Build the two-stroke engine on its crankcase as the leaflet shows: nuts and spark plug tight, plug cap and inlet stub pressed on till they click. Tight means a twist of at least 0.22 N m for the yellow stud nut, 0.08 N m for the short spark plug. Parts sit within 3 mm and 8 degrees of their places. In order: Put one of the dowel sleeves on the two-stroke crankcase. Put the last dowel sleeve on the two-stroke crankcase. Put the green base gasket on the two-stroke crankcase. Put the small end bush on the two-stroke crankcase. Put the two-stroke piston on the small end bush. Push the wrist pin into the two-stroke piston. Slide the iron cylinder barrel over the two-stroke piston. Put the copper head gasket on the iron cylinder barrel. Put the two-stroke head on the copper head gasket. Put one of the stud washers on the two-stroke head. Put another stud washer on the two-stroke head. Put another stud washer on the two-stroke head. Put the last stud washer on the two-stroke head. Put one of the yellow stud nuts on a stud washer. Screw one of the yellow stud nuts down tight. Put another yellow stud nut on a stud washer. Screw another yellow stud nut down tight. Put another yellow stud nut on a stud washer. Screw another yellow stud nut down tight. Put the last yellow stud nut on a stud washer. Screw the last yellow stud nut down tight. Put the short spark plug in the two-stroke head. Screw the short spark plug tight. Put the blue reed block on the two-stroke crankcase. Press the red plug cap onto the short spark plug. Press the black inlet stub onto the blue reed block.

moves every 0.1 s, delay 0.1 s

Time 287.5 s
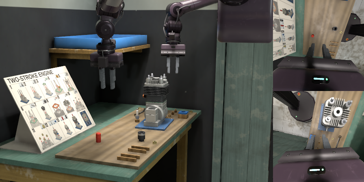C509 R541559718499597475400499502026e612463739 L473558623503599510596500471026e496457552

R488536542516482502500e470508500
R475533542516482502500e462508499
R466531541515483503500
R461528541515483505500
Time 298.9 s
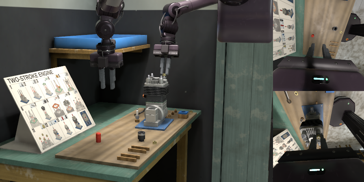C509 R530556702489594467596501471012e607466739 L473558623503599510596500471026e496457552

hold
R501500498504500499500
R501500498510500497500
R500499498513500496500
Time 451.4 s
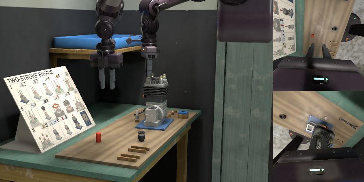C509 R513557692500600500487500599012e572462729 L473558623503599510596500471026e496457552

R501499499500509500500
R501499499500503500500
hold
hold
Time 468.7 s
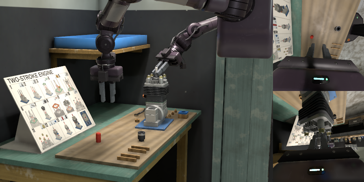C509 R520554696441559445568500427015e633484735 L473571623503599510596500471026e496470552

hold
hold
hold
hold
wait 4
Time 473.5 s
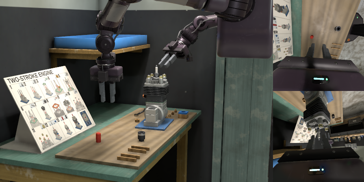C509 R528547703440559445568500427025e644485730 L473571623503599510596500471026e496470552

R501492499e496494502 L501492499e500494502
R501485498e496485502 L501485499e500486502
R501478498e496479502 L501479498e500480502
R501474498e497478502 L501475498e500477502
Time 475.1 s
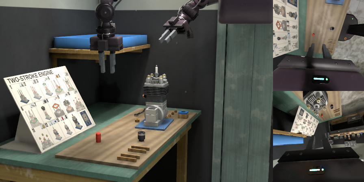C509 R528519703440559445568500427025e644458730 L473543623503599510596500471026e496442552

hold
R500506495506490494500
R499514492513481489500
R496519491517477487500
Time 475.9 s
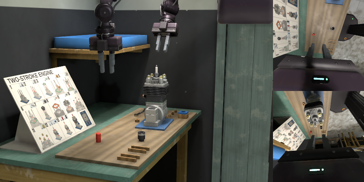C509 R526531699483587454594500467025e614451739 L473543623503599510596500471026e496442552

R496517495523475496500
R495517496523475498500
R493517496522476500500
R494516497518481501500
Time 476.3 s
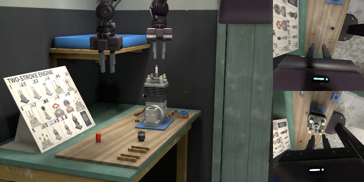C509 R523539698501599484600500506025e590445736 L473543623503599510596500471026e496442552

R496514497513486502500
R499511498507493501500
R501507499502498501500
R501504500
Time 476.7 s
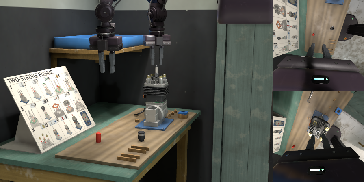C509 R521545697501600501597499523025e578444732 L473543622503599510596500471026e496442552

R501502499
R501501499
hold
hold
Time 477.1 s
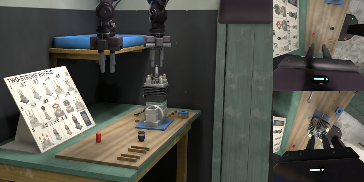C509 R521546697500600500597500523025e578445732 L473543623503599510596500471026e496442552

hold
hold
R501506499
R501513499
R501516499
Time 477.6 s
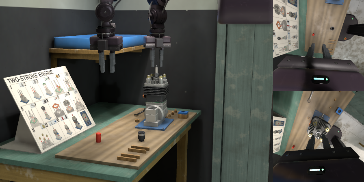C509 R521548697500600500597500523025e578445732 L473543623503599510596500471026e496442552

R501515499
R501513499
R501510499500500500500
R501505499
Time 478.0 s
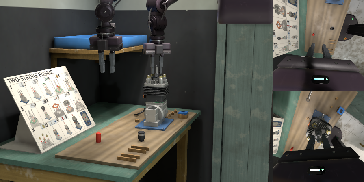C509 R521555697500600500597500523025e576448731 L473543623503599510596500471026e496442552

hold
R501499499
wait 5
R501499499500500500494
hold
hold
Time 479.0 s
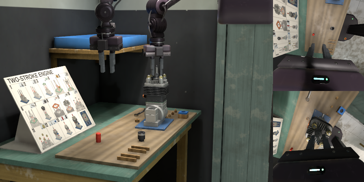C509 R521556697500600500597500523025e576449731 L473543623503599510596500471026e496442552

hold
R501499499500500500494
hold
R501499499500500500495
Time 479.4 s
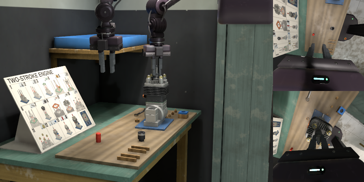C509 R521556697500600500597500523016e576449731 L473543623503599510596500471026e496442552

hold
R501499499500504500495
R501499499500523500504e499501500
R501499499500543500500
R501499499500551500500
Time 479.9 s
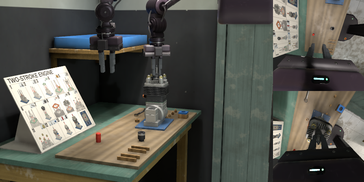C509 R521556697500600500600500508015e576449731 L473543623503599510596500471026e496442552

R502499499500552500500
R502499499500553500500
R502499499500553500500e499507500
R502499499500553500500
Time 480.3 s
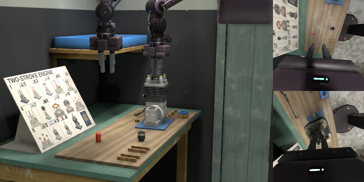C509 R521556697500600500575500434015e577453732 L473543623503599510596500471026e496442551

R503499499500553500500
R503499498500553500500
R503499498500553500500
R503499498500553500500e498504499
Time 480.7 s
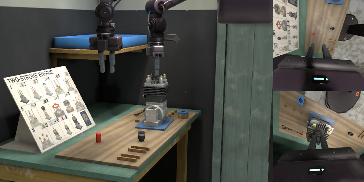C509 R521556697500600500502500400015e579457733 L473543623503599510596500471026e496442552

R503499498500552500500
R503499497500552500500
R503499497500553500500
R502499497499553500500
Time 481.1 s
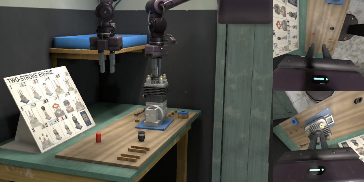C509 R521556697499600500429500430015e580459733 L473543623503599510596500471026e496442551

R502499497499553500500
R502499497500553500500e497505498
R502499497500552500500
R501499497499552500500
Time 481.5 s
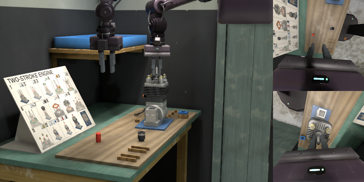C509 R521556698499600500400499505015e581462733 L473543623503599510596500471026e496442551

R501499497499553500500e497500499
R501499497500553500500
R501499497500553500500e496502498
R500499497499553500500e497499499
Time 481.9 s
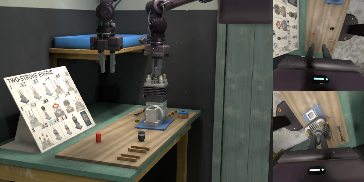C509 R522556697500600501435499576015e581463733 L473543623503599510596500471026e496442552

R500499497500553500500e496497499
R500499498500553500500
R500499498500549500500e498503499
R500499498500530501500
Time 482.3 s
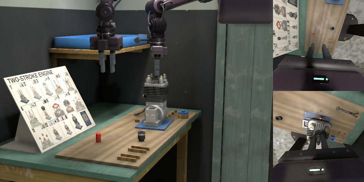C509 R522556697500600500511500599015e581463733 L473543623503599510596500471026e496442552

R500499499500510501500
hold
hold
hold
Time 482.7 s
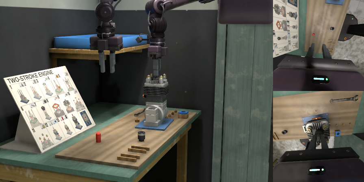C509 R522556697500600500537500593015e581464733 L473543623503599510596500471026e496442552

hold
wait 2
R500499499500510500500
R500499499500518500510
R500498499500513501500
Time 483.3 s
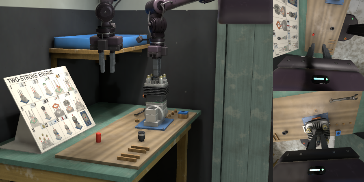C509 R522556697500600500543500590015e581464733 L473543623503599510596500471026e496442552

hold
hold
hold
hold
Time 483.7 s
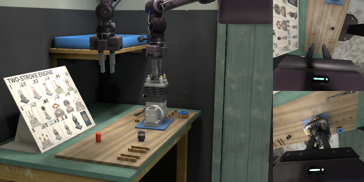C509 R521556697500600500553500585025e581464733 L473543623503599510596500471026e496442552

R502500499500499500500
R502500499500496500500
R501500499500493500500
R501500499500491500500
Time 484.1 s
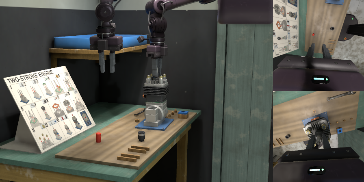C509 R522556697500600500549500587025e582464733 L473543623503599510596500471026e496442552

R501500499500488500500
R501499499500473500500
R501499499501457500500e493493498
R501499499501451500500
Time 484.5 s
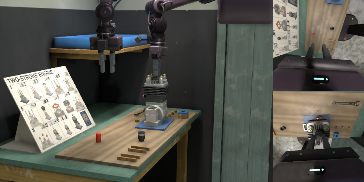C509 R521556697500600500518500598025e581464733 L473543623503599510596500471026e496442552

R501499499500450500500
R501499499500450500500
R501499499500449500500
R501499499500449500500e494493498
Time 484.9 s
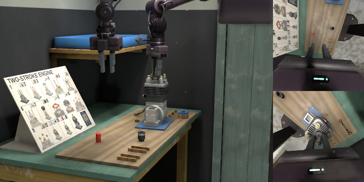C509 R521556697499600500444500583025e580461733 L473543623503599510596500471026e496442552

R501499499500450500500
R500499499500450500500
R501500499500449500500e494493498
R501499499500449501500
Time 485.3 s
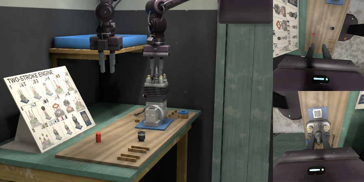C509 R521556697500600500402500519025e579458733 L473543623503599510596500471026e496442552

R501499499500449501500
R502499499500450500500
R501499499500450500500e492492498
R501499499500449500500
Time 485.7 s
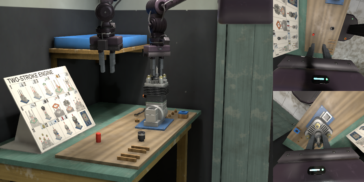C509 R521556697500600499417500444025e579455733 L473543623503599510596500471026e496442552

R501499499500449500500
R501499499500450500500
R501499499500450501500e493491496
R501499499500449501500
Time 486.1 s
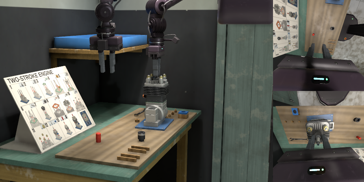C509 R521556697501600499481500402025e577452732 L473543623503599510596500471026e496442552

R501499499500449500500
R501499499500450500500
R501499500500450500500e496499498
R501499499500449500500
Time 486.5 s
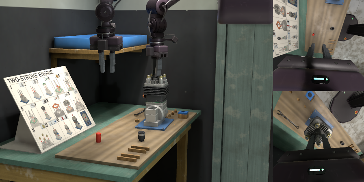C509 R521556697500600500556499417025e575448731 L473543622503599510596500471026e496442552

R501500499500449500500e496501498
R501499499500450500500e499502500
R501499500500453500500
R501499500500471500500
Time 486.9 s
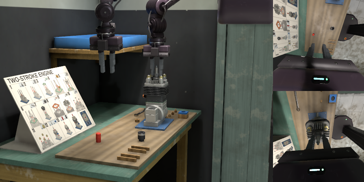C509 R522556697501600500598499480025e575448731 L473543623503599510596500471026e496442552

R501499499500491500500
hold
R501499499500500500494
hold
hold
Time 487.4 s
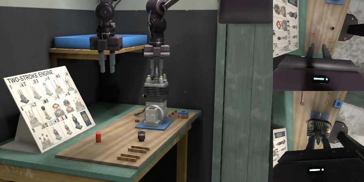C509 R521556697501600500600499497025e575447731 L473543623503599510596500471026e496442552

R501500499500500500494
hold
R502500499500500500494
hold
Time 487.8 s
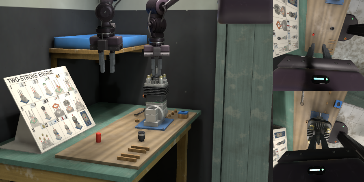C509 R521556697501600500600499497016e575447730 L473543623503599510596500471026e496442552

hold
R502500499500504500500
R502500499500523500500
R502500499500542500500
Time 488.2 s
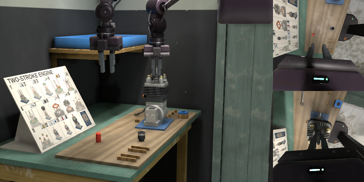C509 R521556697501600500600499495015e575448731 L473543623503599510596500471026e496442552

R502500499500550500500
R502500499500552500500
R502500499500553500500
R502500499500553500500e499506500 Le500500503
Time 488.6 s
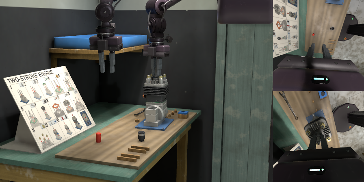C509 R521556697500600500572499431015e577452732 L473543623503599510596500471026e496442551

R502499499500553500500
R503499498500552500500
R503499498500553500500
R503499498500553499500
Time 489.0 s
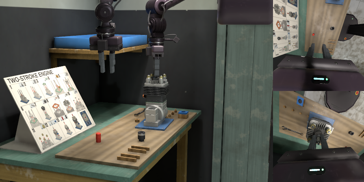C509 R521556697500600499500499400015e578455733 L473543623503599510596500471026e496442552

R503499498500552499500
R503499497500552500500e499506499
R502499497500552500500
R502499497500553499500
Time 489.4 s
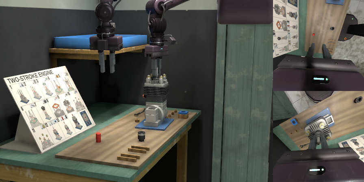C509 R521556697499600500428499431015e580458733 L473543623503599510596500471026e496442552

R502499497499553500500
R502499497499553500500e499506499
R502499497500552499500
R501499497500552500500
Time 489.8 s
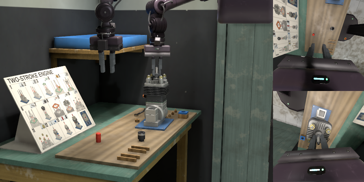C509 R521556697499600500400499505015e581461733 L473543623503599510596500471026e496442552

R501499497499553500500
R501499497499553500500e497505498
R501499497500552500500e496498499
R501499497500552500500e494497498
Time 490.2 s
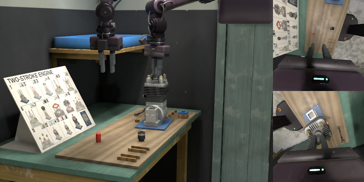C509 R522556697500600501434499575015e581464733 L473543623503599510596500471026e496442552

R500499498499552500500
R500499498500552500500
R500499498500552500500
R500499498500549501500e499504499
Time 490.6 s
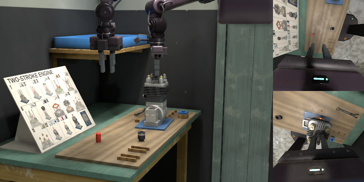C509 R522556697500600501509499600015e581464733 L473543623503599510596500471026e496442552

R500499498500530501500
hold
R501499499500501500500
hold
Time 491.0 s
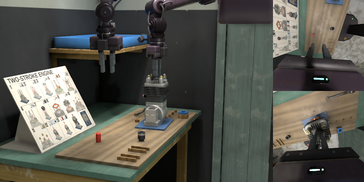C509 R522556697500600500553499585015e581465733 L473543623503599510596500471026e496442552

hold
hold
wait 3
R500499499500500500510
hold
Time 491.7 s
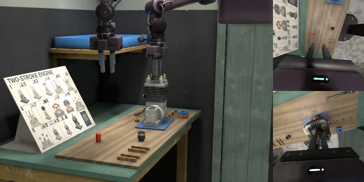C509 R522556697500600500553499585015e581465733 L473543623503599510596500471026e496442552

hold
hold
R501499499500499500500
R502499499500495500500
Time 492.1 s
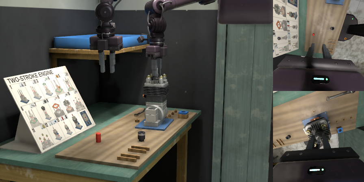C509 R521556697500600500553500585025e581465733 L473543623503599510596500471026e496442552

R502500499500492500500
R501500499500491500500
R501500499500484500500
R501499499500468501500
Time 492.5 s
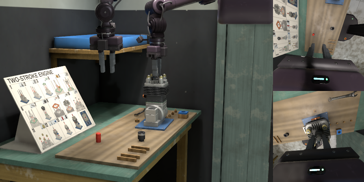C509 R521556697500600500543500590025e581465733 L473543623503599510596500471026e496442552

R501499499500455501500
R500499499500450500500e495494499
R500499499500449500500
R501499499501450500500
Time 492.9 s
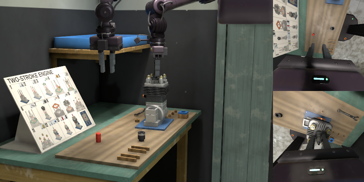C509 R521557697500600500483500599025e581463733 L473543623503599510596500471026e496442552

R501499499500450500500e495492499
R501499499500449500500
R501499500500449501500
R501499499500450500500
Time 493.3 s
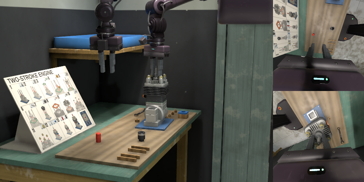C509 R521556697500600500418500558025e580460733 L473543623503599510596500471026e496442552

R501499499500450500500e494493498
R501499499500449500500
R501499499500449500500
R501499499500450501500
